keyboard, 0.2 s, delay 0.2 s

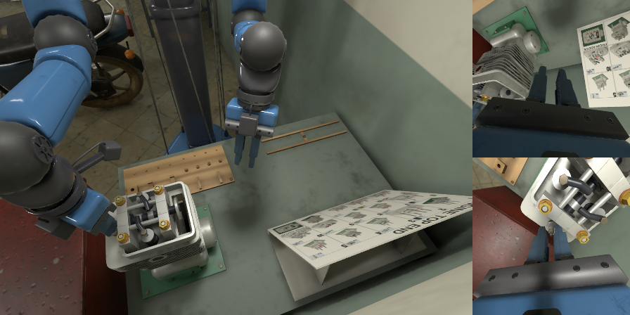R -236 431 135, 0 100 0, 93 0 -38, 15. L 22 438 281, -10 91 -41, 97 0 -24, 20. Base. Camera 714, 0 84 54, 100 -1 0

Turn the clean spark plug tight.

R> q7
